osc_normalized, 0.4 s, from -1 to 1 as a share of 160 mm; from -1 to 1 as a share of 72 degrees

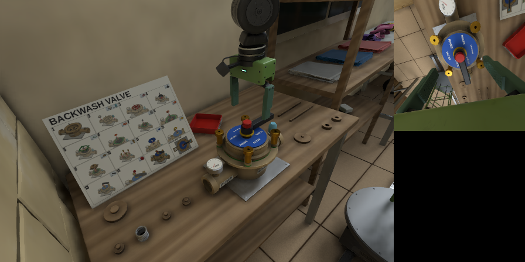R 799 47 232, 0 1 -100, 60 -80 -1, 104. Base. Camera 912 566 529, 7 -82 -57, -99 -1 -11

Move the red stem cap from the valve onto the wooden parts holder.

[0.000, -0.005, -0.038, 0.000, 0.000, 0.000, -1.00, 0.000, 0.000, 0.000]
